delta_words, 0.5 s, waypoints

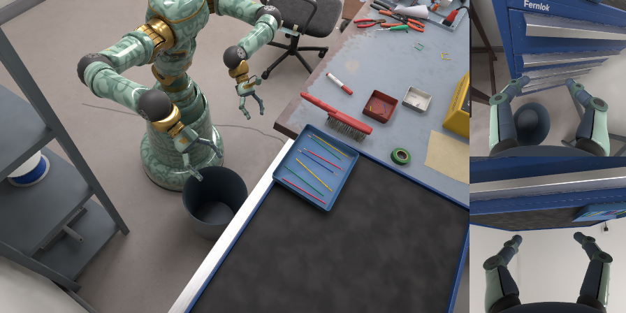R -16 610 359, 68 57 -47, 57 0 82, 59, tips 0 -36 97, 0 35 97. L 107 722 604, 38 53 -75, -78 -25 -57, 41, tips 0 26 97, 0 -26 97. Camera 848, 6 84 53, 100 -7 0

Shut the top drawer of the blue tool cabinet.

done
